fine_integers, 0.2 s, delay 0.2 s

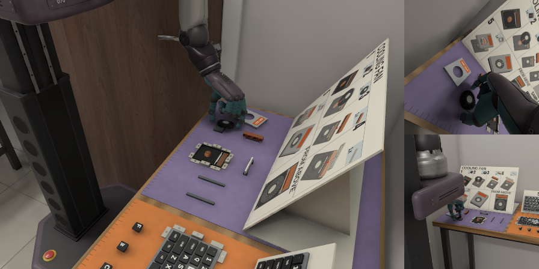R 463 160 18, 2 -23 -97, 100 6 1, 40, tips 15 9 124, 15 84 125, 6 44 74, -10 40 66, -21 39 59. Base. Camera 733 -474 498, -38 70 -61, 87 49 2
46274,16022,1834,20327,21525,-2291,3998,1511,892,12438,1529,8426,12510,642,4354,7395,-999,4009,6608,-2114,3871,5942,0,0,0

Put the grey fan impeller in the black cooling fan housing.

46225,16093,1826,20348,21538,-2267,3162,1511,1492,12438,1529,7825,12510,640,4351,7400,-1012,4027,6577,-2087,3872,5942,2,-8,0
